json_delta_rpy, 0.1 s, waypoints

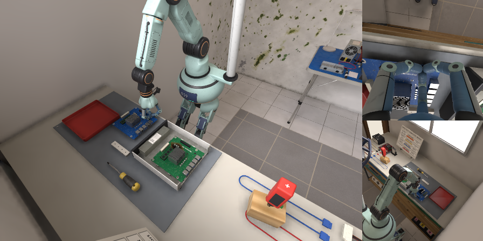R 390 5 25, 0 0 -100, 37 93 0, 3, tips 0 -9 132, 9 5 132, -9 5 131. Base. Camera 823 570 703, -54 -44 -72, -61 79 -3

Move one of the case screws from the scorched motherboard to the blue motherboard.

{"arm": {"position": {"x": -0.1, "y": 0.0, "z": -1.0}, "rotation": {"roll": 0.2, "pitch": 0.3, "yaw": 0.1}, "grip": 0.07, "thumb": {"thumb_x": 0.0, "thumb_y": -2.5, "thumb_z": 0.0}, "index": {"index_x": 2.5, "index_y": 1.5, "index_z": 0.0}, "middle": {"middle_x": -2.5, "middle_y": 1.5, "middle_z": 0.0}}, "base": {"forward": -0.3, "left": 0.3, "turn_left": 0.0}}
